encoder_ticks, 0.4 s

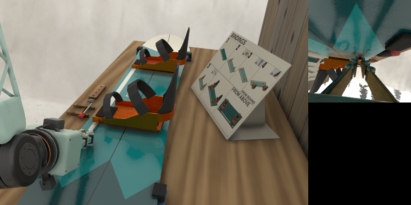R joints 131 49 110 46 77 16, -141 -565 26, 90 -4 -44, 4 100 0, 12. Torso joints 20. Base. Camera -770 -818 483, 89 9 -46, 14 -99 7
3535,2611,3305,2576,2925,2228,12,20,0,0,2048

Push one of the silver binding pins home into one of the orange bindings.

3530,2609,3312,2581,2921,2225,0,20,0,0,2048
